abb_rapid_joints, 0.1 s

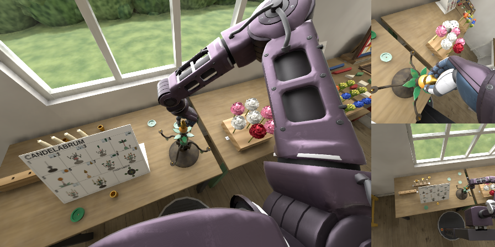R joints 113 16 -130 112 95 -73 164, 429 -65 302, -6 26 -96, 21 -94 -27, 21, tips 14 22 105, 20 56 105, 5 55 105, -9 36 47, -18 35 43. Torso joints 843. Base. Camera 122 -15 753, 56 -11 -82, -19 -98 0
MoveAbsJ [113.1,16.1,-130.4,111.9,94.7,-72.6,164.1], vmax, fine, tool0;
g_MoveTo 21.2;
Set_thumb [13.8,21.7,104.5];
Set_index [19.9,55.6,105.1];
Set_middle [4.9,55.4,104.9];
Set_ring [-8.6,36.3,47.0];
Set_little [-18.4,35.3,43.0];
Set_torso [842.9];
Set_base [0.0,0.0,0.0];

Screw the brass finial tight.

MoveAbsJ [113.3,16.6,-130.4,112.6,93.5,-72.3,162.0], vmax, fine, tool0;
g_MoveTo 8.4;
Set_thumb [13.8,21.6,104.5];
Set_index [19.9,56.1,105.1];
Set_middle [4.9,55.9,104.9];
Set_ring [-8.7,36.5,46.8];
Set_little [-18.0,34.5,43.6];
Set_base [0.1,0.0,0.0];
